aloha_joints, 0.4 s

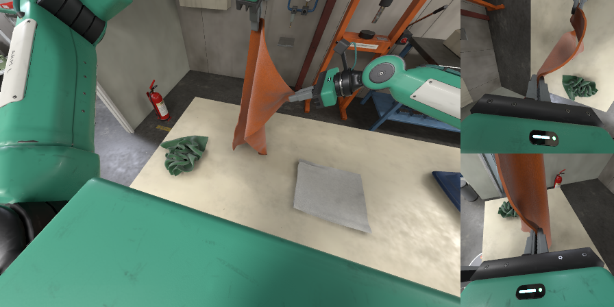R joints 94 45 -89 105 113 -41 -34, 613 -46 1185, 19 78 -59, 98 -15 13, 3. L joints 113 30 -79 94 86 -97 -35, 639 110 1359, 47 -2 -88, -87 14 -47, 3. Torso joints 711. Base. Head 17 54. Camera 126 21 1491, 55 17 -82, 30 -95 0
[1.971, 0.521, -1.385, 1.639, 1.502, -1.698, -0.606, 0.03, 1.640, 0.787, -1.557, 1.836, 1.970, -0.724, -0.587, 0.03, 0.711, 0.000, 0.000, 0.000, 0.302, 0.951]

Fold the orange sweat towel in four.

[1.976, 0.535, -1.381, 1.640, 1.501, -1.706, -0.575, 0.03, 1.816, 0.789, -1.617, 1.842, 1.881, -0.857, -0.488, 0.03, 0.709, 0.000, 0.000, 0.000, 0.301, 0.951]
